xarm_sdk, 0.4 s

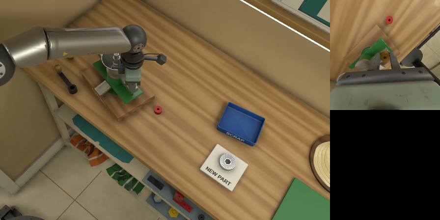R 694 -89 144, 0 0 -100, -76 -65 0, 27. Base. Camera 228 -472 1052, 44 23 -87, 60 -79 10
arm.set_servo_cartesian([694.1, -88.9, 144.1, 179.8, 0.0, -49.2])
arm.set_gripper_position(208)
base.move(0.0, 0.0, 0.0)

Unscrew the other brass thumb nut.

arm.set_servo_cartesian([694.0, -88.9, 143.0, 179.8, -0.1, 4.2])
arm.set_gripper_position(0)
base.move(0.0, 0.1, 0.0)
